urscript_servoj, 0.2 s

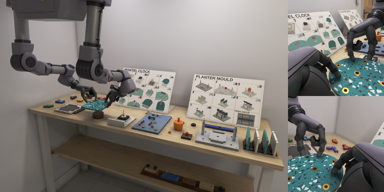R joints -14 -5 93 54 -65 -51, 313 -56 98, -16 51 -85, 77 60 21, 23, tips 14 19 125, 23 71 126, 5 44 74, -11 40 66, -27 38 59. L joints -14 -3 94 55 -65 -50, 313 66 99, -16 -51 -84, -77 60 -21, 23, tips 13 -20 124, 23 -71 125, 5 -43 74, -11 -40 66, -27 -38 59. Torso joints 790. Base. Camera -707 -747 511, 88 38 -28, 40 -91 2
servoj([-0.2444, -0.0802, 1.6308, 0.9375, -1.1351, -0.8841]) # right
rq_move(194) # right
set_thumb([0.014, 0.019, 0.125]) # right
set_index([0.023, 0.071, 0.126]) # right
set_middle([0.005, 0.044, 0.074]) # right
set_ring([-0.011, 0.040, 0.066]) # right
set_little([-0.027, 0.038, 0.059]) # right
servoj([-0.2454, -0.0526, 1.6333, 0.9653, -1.1335, -0.8779]) # left
rq_move(195) # left
set_thumb([0.013, -0.020, 0.124]) # left
set_index([0.023, -0.071, 0.125]) # left
set_middle([0.005, -0.043, 0.074]) # left
set_ring([-0.011, -0.040, 0.066]) # left
set_little([-0.027, -0.038, 0.059]) # left
set_torso([0.790])
set_base([0.000, 0.000, 0.0000])

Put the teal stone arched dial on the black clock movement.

servoj([-0.2518, -0.0873, 1.6564, 0.9296, -1.1468, -0.8635]) # right
rq_move(233) # right
set_thumb([0.020, 0.028, 0.124]) # right
set_ring([-0.012, 0.040, 0.066]) # right
servoj([-0.2535, -0.0578, 1.6604, 0.9594, -1.1444, -0.8569]) # left
rq_move(234) # left
set_thumb([0.019, -0.028, 0.123]) # left
set_ring([-0.011, -0.040, 0.065]) # left
set_base([0.000, 0.000, 0.0001])
